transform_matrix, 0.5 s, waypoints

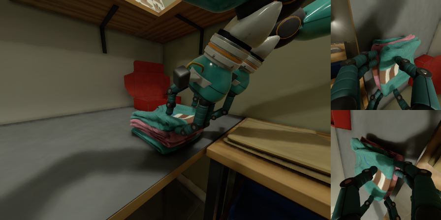R 486 -244 106, 50 33 -80, -57 -57 -59, 37, tips 0 -28 145, 12 26 146, -12 27 146. L 425 -129 102, 53 25 -81, 75 31 59, 38, tips 0 28 145, 12 -27 147, -12 -27 146. Base. Head -17 14. Camera 189 -27 190, 93 -29 -25, -29 -96 0
right matrix: 0.651 -0.571 0.500 0.486 -0.753 -0.571 0.329 -0.244 0.097 -0.590 -0.801 0.106; gripper: 0.037; thumb: 0.000 -0.028 0.145; index: 0.012 0.026 0.146; middle: -0.012 0.027 0.146
left matrix: -0.395 0.748 0.533 0.425 0.918 0.308 0.249 -0.129 0.023 0.587 -0.809 0.102; gripper: 0.038; thumb: 0.000 0.028 0.145; index: 0.012 -0.027 0.147; middle: -0.012 -0.027 0.146
base: 0.000 0.000 0.000
head: -0.299 0.251

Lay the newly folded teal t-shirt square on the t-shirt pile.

right matrix: 0.653 -0.584 0.482 0.482 -0.752 -0.577 0.319 -0.246 0.092 -0.571 -0.816 0.109; gripper: 0.064; thumb: 0.000 -0.045 0.145; index: 0.012 0.044 0.146; middle: -0.012 0.044 0.146
left matrix: -0.395 0.762 0.512 0.421 0.918 0.314 0.241 -0.131 0.023 0.566 -0.824 0.105; gripper: 0.065; thumb: 0.000 0.045 0.145; index: 0.012 -0.044 0.147; middle: -0.012 -0.044 0.146
head: -0.298 0.252
